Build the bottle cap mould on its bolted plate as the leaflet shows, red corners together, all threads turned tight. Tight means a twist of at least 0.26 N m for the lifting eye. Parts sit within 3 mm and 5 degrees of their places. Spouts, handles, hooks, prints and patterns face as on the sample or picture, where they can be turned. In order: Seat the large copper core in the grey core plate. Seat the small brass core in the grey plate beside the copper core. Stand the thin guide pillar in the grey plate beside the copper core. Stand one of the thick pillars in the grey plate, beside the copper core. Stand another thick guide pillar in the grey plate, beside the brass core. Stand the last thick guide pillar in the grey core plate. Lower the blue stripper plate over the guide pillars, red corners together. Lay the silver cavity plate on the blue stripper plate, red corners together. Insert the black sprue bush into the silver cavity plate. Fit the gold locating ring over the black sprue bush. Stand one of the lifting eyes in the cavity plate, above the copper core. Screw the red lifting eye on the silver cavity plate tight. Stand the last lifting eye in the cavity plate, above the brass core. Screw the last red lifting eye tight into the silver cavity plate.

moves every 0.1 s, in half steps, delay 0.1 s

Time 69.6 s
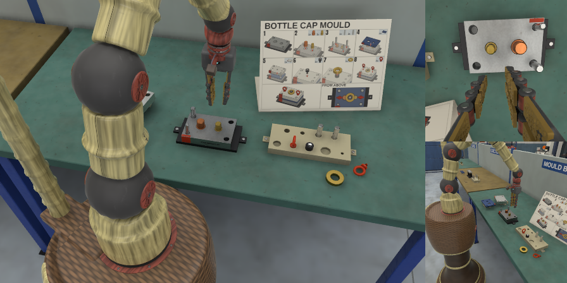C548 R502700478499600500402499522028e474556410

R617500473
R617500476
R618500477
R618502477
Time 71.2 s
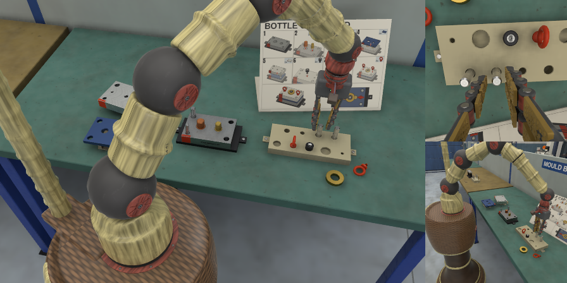C548 R582715462499600499402499522028e518579411

R497522500502500499500
hold
hold
hold
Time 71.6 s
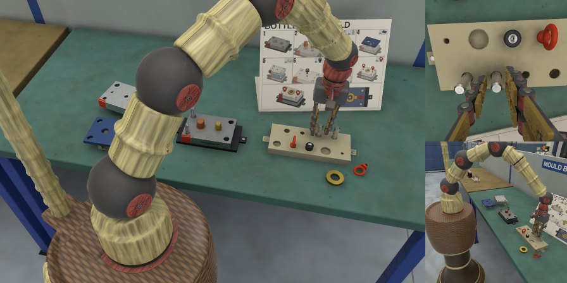C548 R582719462500600500402500522028e519582412

hold
hold
R497498500
R497498500
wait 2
R499496498502500499472
hold
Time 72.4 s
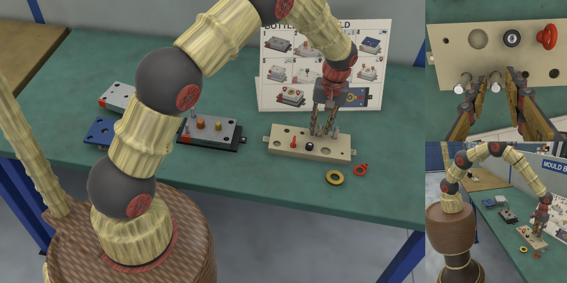C548 R581720462500600500402500522028e519582412

R499496498500500500500
hold
hold
hold
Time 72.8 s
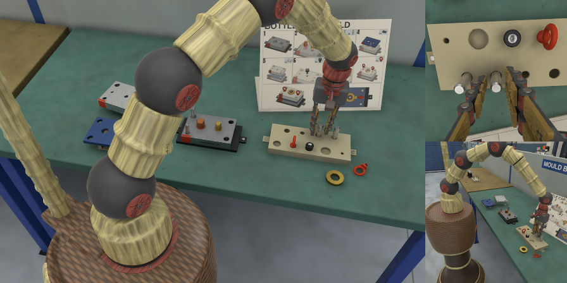C548 R582720462500600500402500522028e519581412

hold
hold
hold
hold
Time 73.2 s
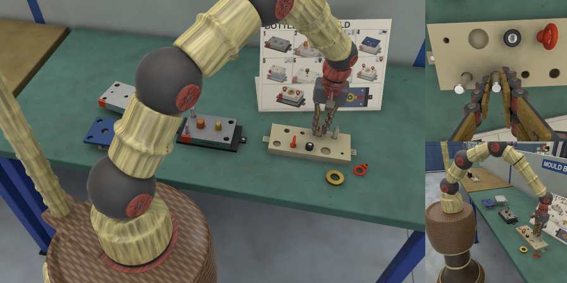C548 R582720462500600500402500522015e519581412

hold
hold
R497492500
R497474500
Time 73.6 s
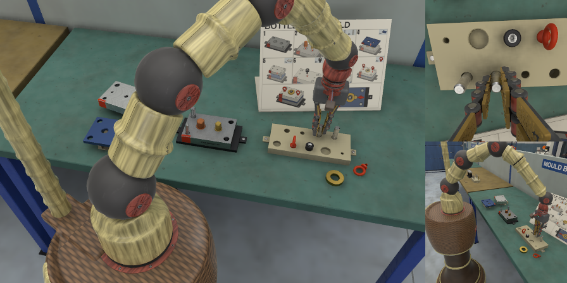C548 R582720462500600500402500522014e519581412

R494452499
R486432501
R470424503
R443432507
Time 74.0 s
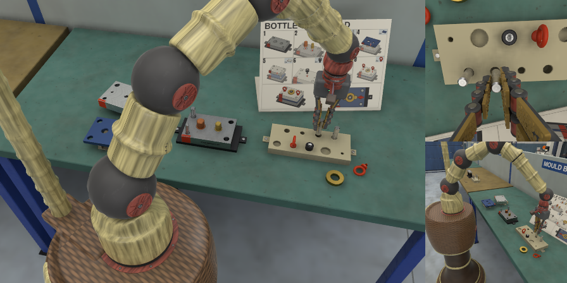C548 R581714463500600500402500522014e516577410

R420452512
R400478517
R394492519
R392500518
